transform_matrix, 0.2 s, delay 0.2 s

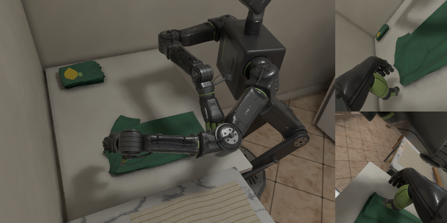R 229 273 113, 0 1 -100, -21 98 1, 45, tips 15 17 124, 21 77 126, 4 77 125, -13 77 122, -27 79 109. L 591 348 113, 17 -5 -98, -21 97 -9, 46, tips 15 -16 124, 21 -77 126, 4 -77 125, -13 -77 122, -28 -79 109. Base. Camera 557 1024 899, -14 -74 -66, -99 17 2
right matrix: -0.977 -0.214 -0.005 0.229 -0.214 0.977 0.008 0.273 0.003 0.009 -1.000 0.113; gripper: 0.045; thumb: 0.015 0.017 0.124; index: 0.021 0.077 0.126; middle: 0.004 0.077 0.125; ring: -0.013 0.077 0.122; little: -0.027 0.079 0.109
left matrix: -0.963 -0.210 0.169 0.591 -0.221 0.974 -0.052 0.348 -0.154 -0.087 -0.984 0.113; gripper: 0.046; thumb: 0.015 -0.016 0.124; index: 0.021 -0.077 0.126; middle: 0.004 -0.077 0.125; ring: -0.013 -0.077 0.122; little: -0.028 -0.079 0.109
base: 0.000 0.000 0.000

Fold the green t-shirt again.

right matrix: -0.977 -0.214 -0.005 0.233 -0.214 0.977 0.007 0.251 0.003 0.008 -1.000 0.113; gripper: 0.033; thumb: 0.015 0.023 0.124; index: 0.021 0.071 0.126; middle: 0.004 0.072 0.125; ring: -0.013 0.072 0.122; little: -0.027 0.075 0.109
left matrix: -0.967 -0.208 0.150 0.590 -0.215 0.976 -0.035 0.320 -0.139 -0.066 -0.988 0.113; gripper: 0.038; thumb: 0.015 -0.021 0.124; index: 0.021 -0.074 0.126; middle: 0.004 -0.075 0.125; ring: -0.013 -0.075 0.122; little: -0.028 -0.077 0.109
